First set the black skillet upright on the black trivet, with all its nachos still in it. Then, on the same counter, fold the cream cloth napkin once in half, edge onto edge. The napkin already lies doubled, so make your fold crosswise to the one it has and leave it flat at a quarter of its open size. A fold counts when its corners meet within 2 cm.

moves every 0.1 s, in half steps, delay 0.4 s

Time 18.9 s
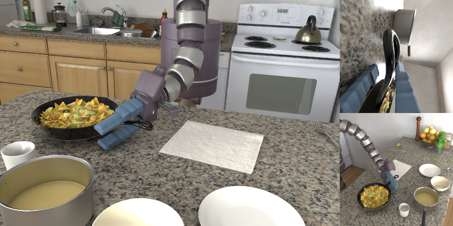C523 R456588427430524433505408462053e519519509

R547482551
R548480549501504498500
R548474549506504489500
R549460548509504479500
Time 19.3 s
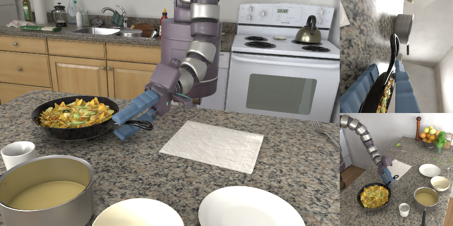C523 R467585437430524433506408461053e532513513

R549456551514506473500
R552448547514506468500
R550450546516506469500
R545454543514506473500
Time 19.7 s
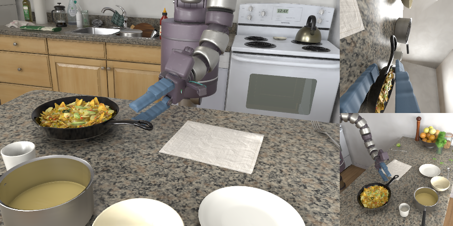C523 R477579447432532434499409458054e546501519

R538466536513506477500
R528476526506506479500
R513486515489518471500
R504496508471534462500
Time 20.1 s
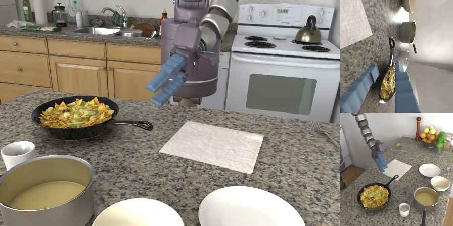C523 R489568456439551439479416450053e554477529

R499500504455550450500
R499498504444560442500
R499498504439564438500e480494490
R498498503441564439500
